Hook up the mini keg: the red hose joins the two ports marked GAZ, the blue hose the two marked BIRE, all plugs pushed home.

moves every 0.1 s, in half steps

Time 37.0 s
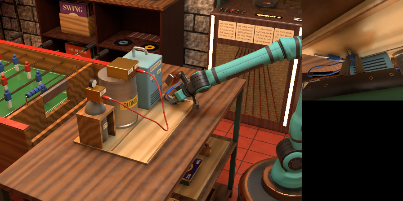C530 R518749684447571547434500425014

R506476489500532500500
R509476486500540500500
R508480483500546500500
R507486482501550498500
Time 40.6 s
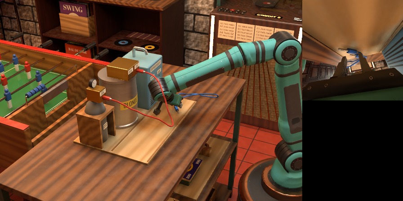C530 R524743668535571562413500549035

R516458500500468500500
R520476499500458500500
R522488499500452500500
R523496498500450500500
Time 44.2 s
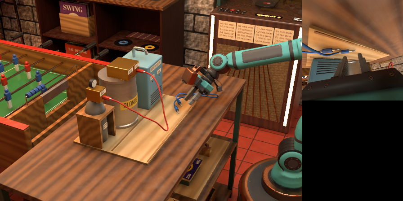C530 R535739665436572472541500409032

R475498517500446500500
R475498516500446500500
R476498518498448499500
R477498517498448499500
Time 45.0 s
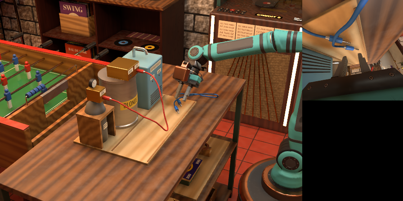C530 R527739671462572442584500445032

R491498508500478500500
R496498505500486500500
hold
hold
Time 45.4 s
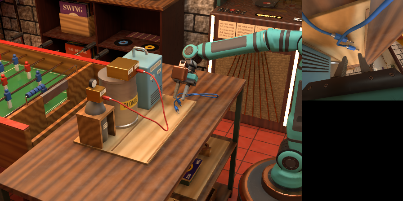C530 R526739672468572438589500454032

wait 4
R502498499
hold
hold
R499502498498494501500
R497506495498488501500
R494514492498476501500
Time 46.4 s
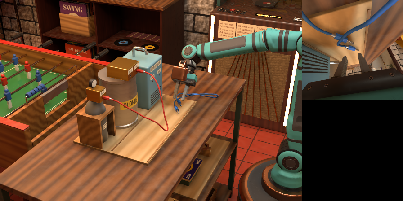C530 R526740672470571437590500457032

R492522488498466501503
R490528487497460499500
R490532485499460498500
R493534483499468498500
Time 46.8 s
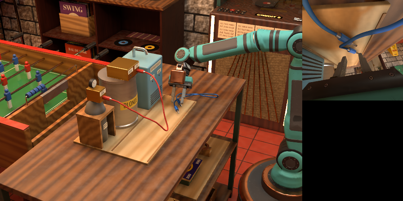C530 R524744670483571432597500475035

R496532483500478500500
R497528486
R500520490
hold
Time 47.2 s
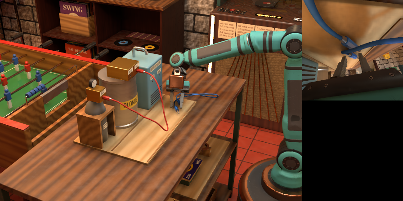C530 R523749668489571430599500485035

hold
hold
R502498500500500500464
hold
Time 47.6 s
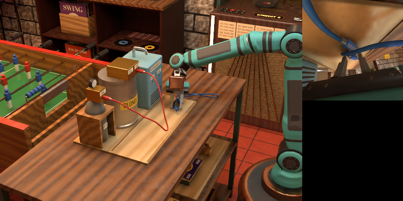C530 R523750668489571430599500485023

hold
hold
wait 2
R504490499
R506478499500502500500
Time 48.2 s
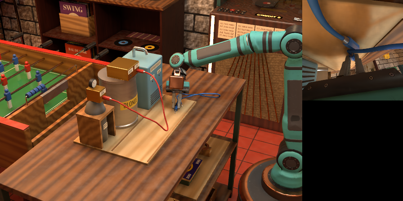C530 R523749668489571430599500485014

R508458499500508500500
R510444498500514500500
R508440499500524500500
R506446501500532500500
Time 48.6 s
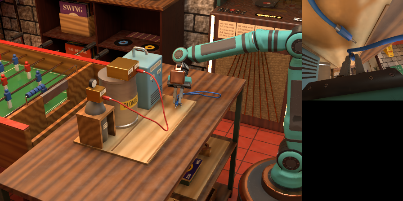C530 R524741667484571432597499476014

R503458505500540500500
R500466508501546502500
R497472511501550502500
R498476512503552501500
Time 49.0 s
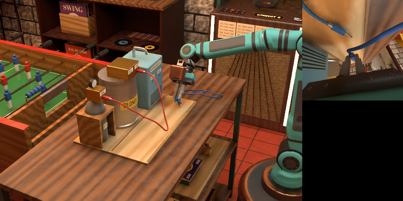C530 R524736669467571438588499453014

R497478513502552499500
R498478513502552499500
R499478513501552502500
R500478516501552502500
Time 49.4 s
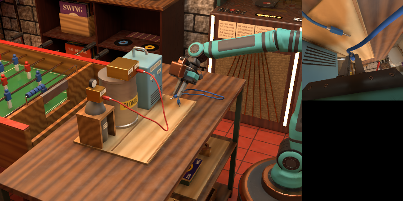C530 R523733671451572450571499430014

R501476516501552501500
R500476514503552500500
R501476514503552500500
R501476516502552501500
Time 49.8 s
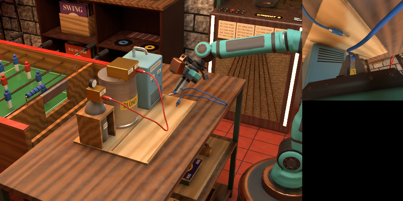C530 R523729673440572467548500412014

R501476517500552500500
R503476517500552500500
R504476517500552500500
R505476516502552501500
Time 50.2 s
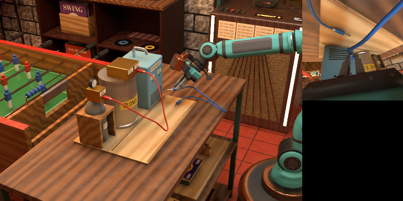C530 R523726676433573485521499402014

R506476518502550500500
R507474517502550500500
R506474519500552500500
R505474518500552500500
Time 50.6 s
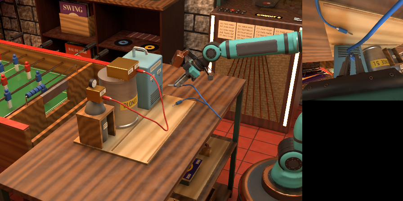C530 R524723679432573505493500400014

R501476520500550500500
R494476521500546498500
R484476523500542500500
R476476527500536500500
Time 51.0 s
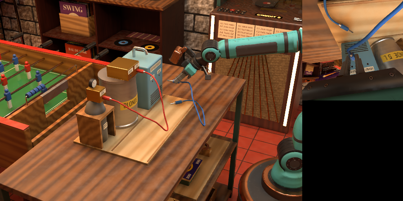C530 R522719683436574521468499405014

R470482526500528500500
R468484522502520499500
R473488518502514499500
R480490513
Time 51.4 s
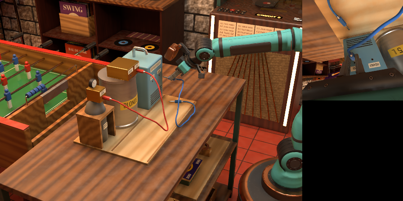C530 R517717686439574529457500410014

hold
hold
hold
hold
R493496503500502500500
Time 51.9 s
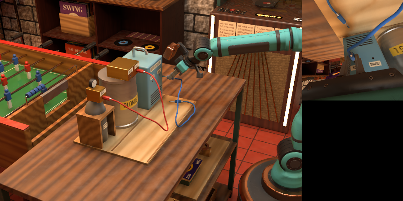C530 R516717687439574530456500410014

R484496508500504500500
R478496510
R477496512
R477496512505502497500
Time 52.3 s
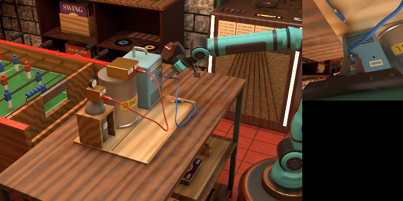C530 R513717688440574531455500411014

R475496513515500495500
R475498513526500489500
R475498513530500489500
R477498512513500498500
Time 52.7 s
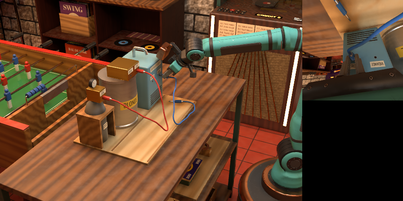C530 R509716690444573539455512412014

R482498509488500508500
R485498510469500518500
R485498510461500524500
R485500510461500524500
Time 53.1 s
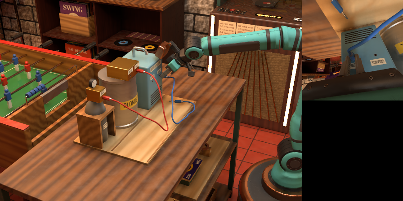C530 R507716691439574530455500411014

R490498507466502521500
R490498507486502512500
R490498507506502499500
R490498507522502491500
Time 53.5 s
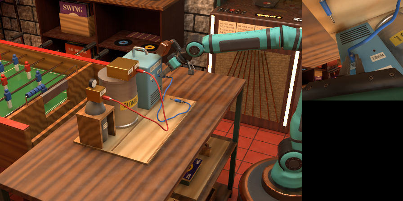C530 R506717692435573521456486411014

R491498504528502488500
R496498502521500492500
R504496498
R505496497504500498500
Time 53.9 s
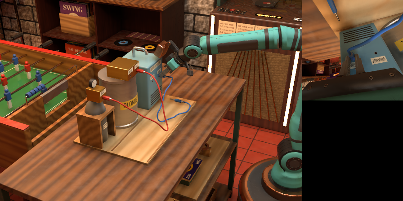C530 R506716692440574530455499411014

R506496499502500499500
hold
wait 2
R504496500
R503496501500500500517
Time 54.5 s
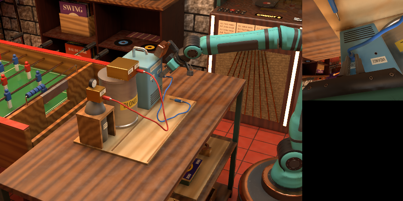C530 R506716692440574530455500411014

hold
hold
R502498499
R502498499
R509488496
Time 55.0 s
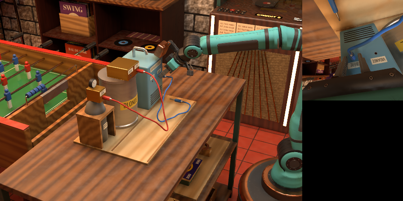C530 R506716692440574530455500411031

R522476491
R545462482500502500500
R566458476501504502500
R585480473502506504500
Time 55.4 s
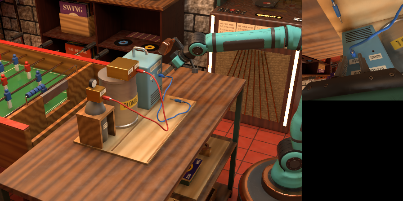C530 R511712690440574531454500411031

R596512473503510505500
R593548476504512507500
R582572479504512507500
R562592479504512507500
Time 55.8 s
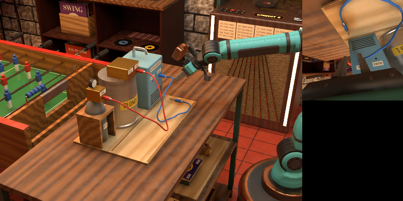C530 R527719685439571536449500414031

R543602482503512505500
R526598484503510505500
R515588486502508503500
R507566488502506503500
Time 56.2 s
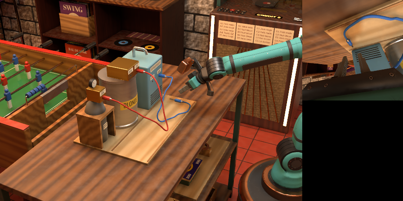C530 R531734683440568541444500417031

R504546492
hold
hold
R502502499
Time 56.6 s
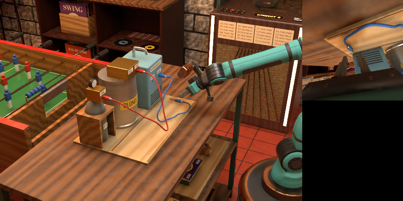C530 R531739682440568542443500418031

hold
hold
hold
R501504504500496500500
R497512509500490500500
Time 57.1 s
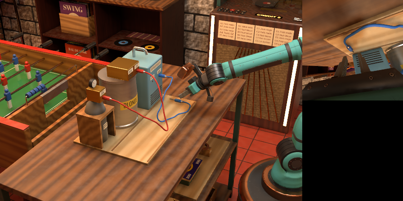C530 R531739682440568542443500418031

R491528518500482500500
R482540524500476500500
R480544524500478500500
R480540521501484502500
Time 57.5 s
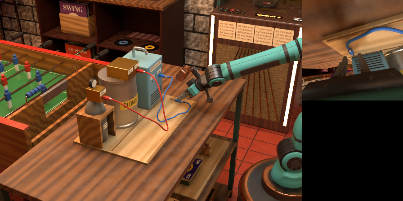C530 R529744685436568536451500413031

R487530514
R490520507
R496510504
hold
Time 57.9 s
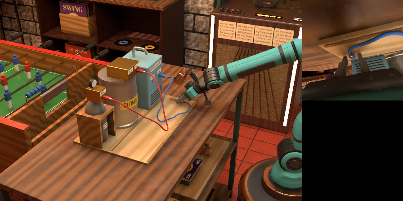C530 R526749688434568533456500410031

hold
R502498499
hold
hold
R502498499500500500468
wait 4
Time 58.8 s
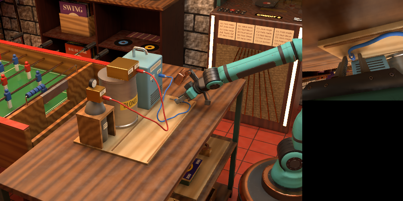C530 R526750688434568533456500410031

hold
hold
hold
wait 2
R505484497
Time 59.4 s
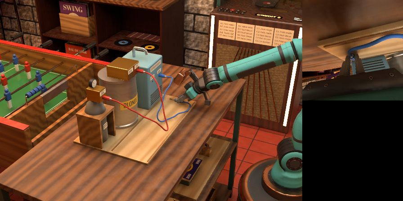C530 R526750688434568533456500410014

R512468496
R522436491
R531410487
R539390483
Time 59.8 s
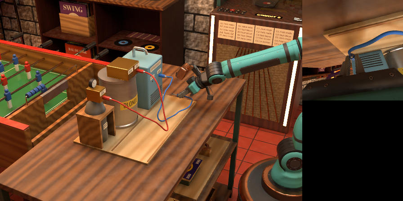C530 R529742687434568533456500410014

R543376483
R542374481
R538372477
R527376469
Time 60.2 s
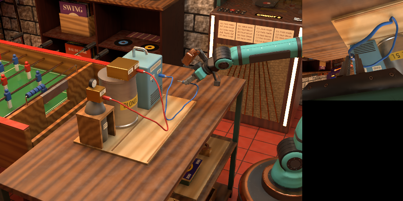C530 R536720683434568533456500410014

R513382458
R493388445
R476394434
R458400420
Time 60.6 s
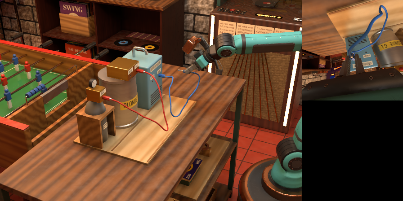C530 R535702675434568533455500410014

R448404412
R439408408501500502500
R435412405
R431420402499500503500
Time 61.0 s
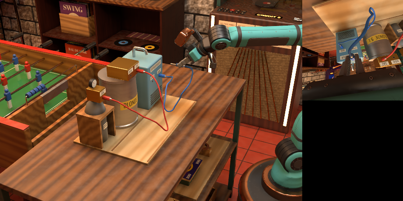C530 R525687660434567534455501411014

R428430402499500503500
R425442399
R423454400
R419468402
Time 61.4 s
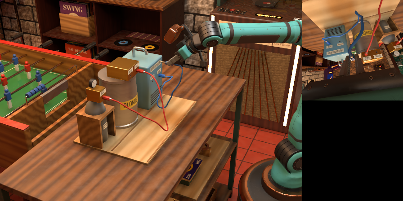C530 R512678644434567534455500411014

R417482407501500502500
R416500417
R417514430
R422528448
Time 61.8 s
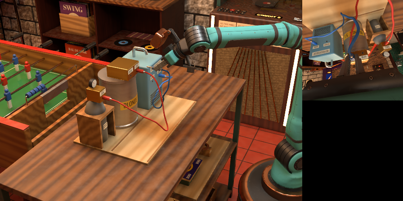C530 R500678632434567534455501411014

R429534462
R442536478
R454534489
R468526498
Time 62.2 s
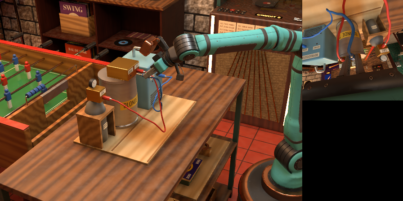C530 R488685627434567534455501411014

R480518501
R489510501
R498502501
hold
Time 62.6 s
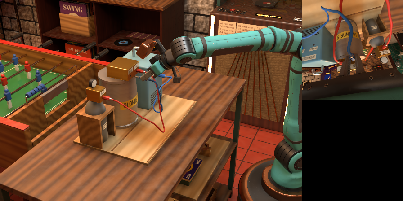C530 R486687627433566534455500411014

hold
hold
hold
hold
R505496502
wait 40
R495498503
R486498507
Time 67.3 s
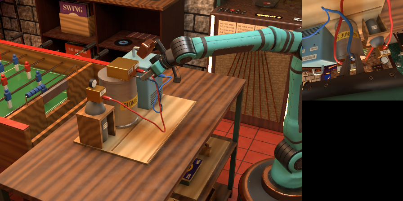C530 R486687627433566534455500411014

R480498510
R479498513
R478496513506502499500
R476496514515500495500
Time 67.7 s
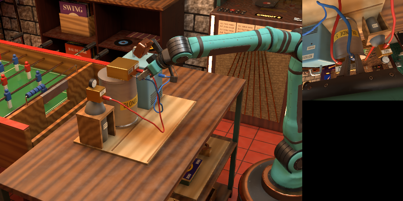C530 R483687629434566534455501411014

R473496514527500491500
R475498513530500489500
R477498512513500498500
R480498510489500510500
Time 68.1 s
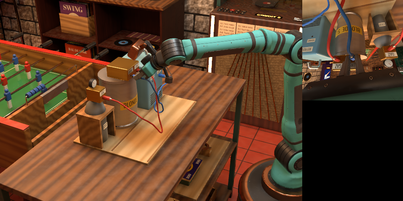C530 R479687631438565543455515412014

R485498510469498518500
R485498510461498525500
R488498511459500525500
R489498510464502522500
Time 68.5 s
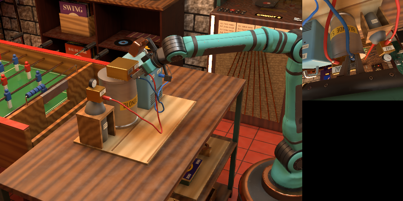C530 R477687632431566530455494411014

R493498508483502511500
R493498508504502500500
R490498507521502492500
R492498506528502488500
